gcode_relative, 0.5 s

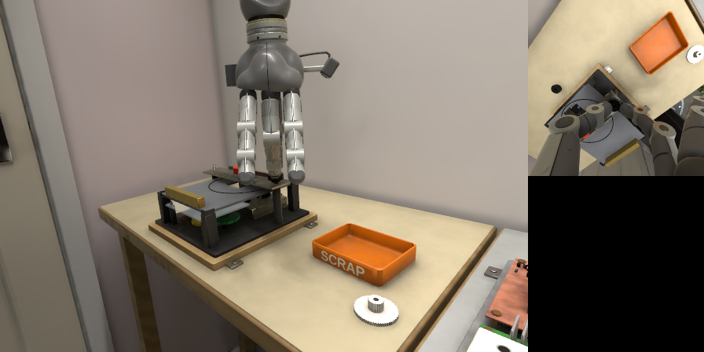R 545 -115 925, 0 1 -100, -86 -51 0, 12, tips 0 -19 176, 30 123 159, 0 17 178, -30 125 156. Camera 138 -383 1028, 79 56 -25, 57 -82 -7

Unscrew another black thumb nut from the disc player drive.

G91 G1 X0.1 Y2.4 Z0.2 A0.3 B0.3 C-37.5 S12.6
